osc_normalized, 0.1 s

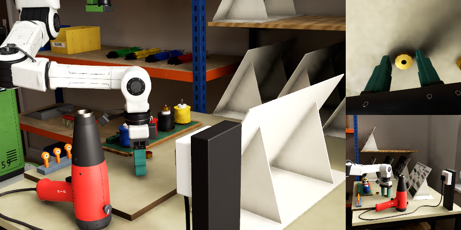R 871 -127 35, 0 0 -100, -70 71 0, 44. Base. Camera 1597 -908 484, -59 76 -28, 79 61 -3

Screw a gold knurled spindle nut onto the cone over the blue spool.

[0.000, 0.000, 0.000, 0.000, 0.000, 0.000, 0.06, 0.000, 0.000, 0.000]
